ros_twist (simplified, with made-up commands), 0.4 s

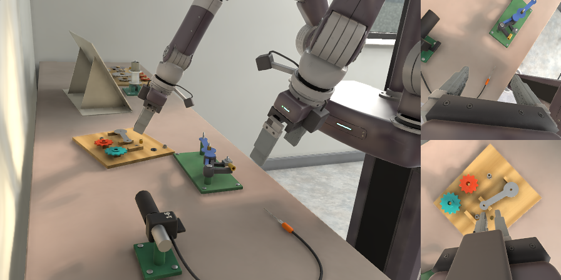R 505 -337 57, 41 -12 -90, -26 -96 1, 20. L 350 133 171, 8 -42 -90, -90 -43 13, 94. Base. Camera 718 709 419, -36 -87 -34, -93 35 7

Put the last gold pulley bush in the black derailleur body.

right_twist: {linear: {x: 0.002, y: 0.000, z: -0.004}, angular: {x: 0.02, y: 0.00, z: 0.02}}
right_gripper: {position: 0.020}
left_twist: {linear: {x: 0.000, y: -0.001, z: 0.000}, angular: {x: 0.00, y: 0.00, z: 0.00}}
left_gripper: {position: 0.094}
cmd_vel: {linear: {x: 0.000, y: 0.000}, angular: {z: 0.000}}
